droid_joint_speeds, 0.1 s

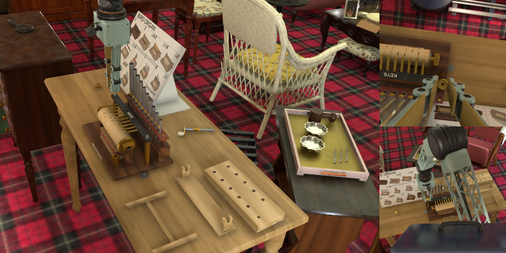R joints -14 38 110 1 32 -166, 729 179 948, -1 1 -100, 2 100 1, 23. Torso joints 154. Camera 295 -1013 1648, 44 69 -57, 86 -50 7

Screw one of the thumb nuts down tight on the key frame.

[0.02, 0.01, -0.01, 0.06, 0.02, -0.10, 0.90, 0.000]
